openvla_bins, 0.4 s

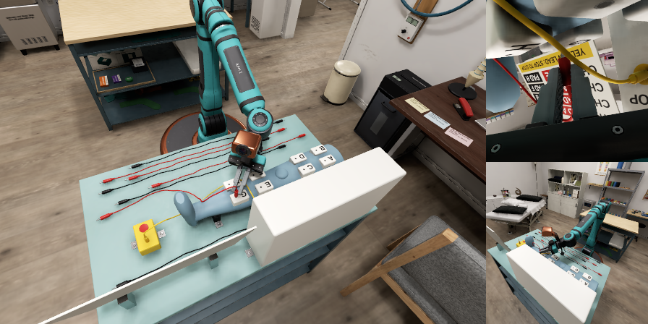R -17 85 782, -32 93 -21, 95 29 -14, 10. Base. Camera 1651, 7 -61 -79

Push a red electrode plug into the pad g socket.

128 133 134 128 128 128 1 128 128 128
